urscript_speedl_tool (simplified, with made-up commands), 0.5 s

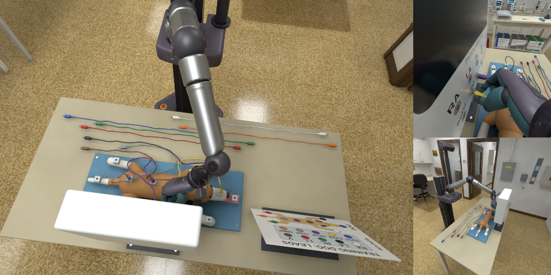R -67 871 156, -12 82 -56, -98 0 20, 0, tips 16 37 124, 16 58 126, 7 45 63, -10 43 56, -22 41 51. Base. Camera 1079, 5 90 44, 100 -5 0

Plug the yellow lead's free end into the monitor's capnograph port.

speedl(in_tool([0.006, 0.008, 0.005, 0.00, 0.00, 0.00]), a=5)
rq_move(255)
set_thumb([-0.002, -0.001, 0.001])
set_index([0.000, 0.000, 0.000])
set_middle([0.000, 0.000, 0.000])
set_ring([0.000, 0.000, 0.000])
set_little([0.000, 0.000, 0.000])
set_base([-0.001, 0.000, -0.001])
